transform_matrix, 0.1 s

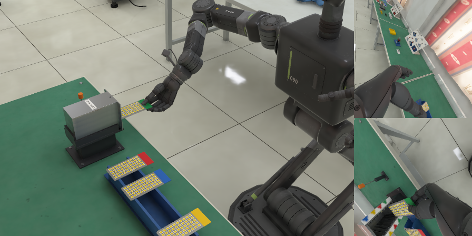R 512 -321 109, 97 23 -8, -1 -27 -96, 0, tips 16 43 124, 22 55 125, 4 51 125, -13 48 121, -28 50 109. L 353 326 413, 87 -31 -39, -21 -94 28, 96, tips 15 12 123, 21 -106 124, 4 -106 125, -13 -107 122, -28 -104 102. Base. Camera 1014 759 963, -40 -68 -61, -86 51 0
right matrix: 0.246 -0.015 0.969 0.512 -0.935 -0.266 0.233 -0.321 0.254 -0.964 -0.079 0.109; gripper: 0.000; thumb: 0.016 0.043 0.124; index: 0.022 0.055 0.125; middle: 0.004 0.051 0.125; ring: -0.013 0.048 0.121; little: -0.028 0.050 0.109
left matrix: 0.450 -0.208 0.868 0.353 0.159 -0.938 -0.308 0.326 0.879 0.277 -0.389 0.413; gripper: 0.096; thumb: 0.015 0.012 0.123; index: 0.021 -0.106 0.124; middle: 0.004 -0.106 0.125; ring: -0.013 -0.107 0.122; little: -0.028 -0.104 0.102
base: 0.000 0.000 0.000

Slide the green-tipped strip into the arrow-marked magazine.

right matrix: 0.245 -0.013 0.969 0.518 -0.935 -0.267 0.233 -0.320 0.256 -0.964 -0.078 0.109; thumb: 0.011 0.072 0.109; index: 0.019 0.035 0.115; middle: 0.005 0.042 0.120; ring: -0.012 0.045 0.120
left matrix: 0.451 -0.209 0.868 0.353 0.159 -0.938 -0.308 0.326 0.879 0.276 -0.390 0.413
